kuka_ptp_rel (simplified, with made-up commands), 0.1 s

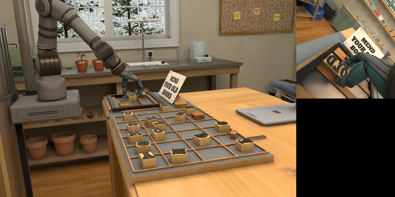R joints 76 11 36 125 46 24 -80, 404 -201 44, -1 0 -100, 100 -1 -1, 36, tips 12 15 105, 18 63 105, 4 64 106. Torso joints 533. Base. Camera 222 -1319 297, 21 95 -23, 97 -23 -4

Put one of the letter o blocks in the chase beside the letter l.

GRIP(39.0)
